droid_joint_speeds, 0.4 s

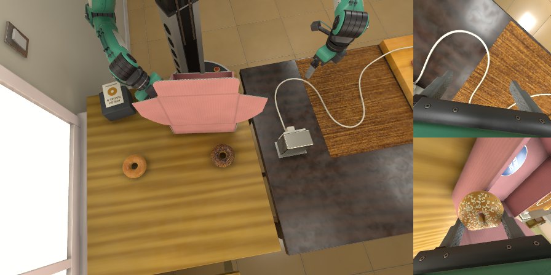R joints -34 14 24 135 48 -71 -10, 356 -338 1015, 60 30 -74, -14 95 27, 68. L joints 46 37 -55 97 57 -98 47, 581 216 1029, 0 0 -100, 0 100 0, 110. Torso joints 856. Base. Camera 778 -418 1782, -28 14 -95, 58 81 -5

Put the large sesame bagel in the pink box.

[0.52, -0.21, -0.84, -0.03, -1.15, -0.18, 0.11, 0.38, 0.00, 0.00, 0.00, 0.00, 0.00, 0.00, 0.00, 0.00, 0.000, 0.000, 0.000, 0.000]
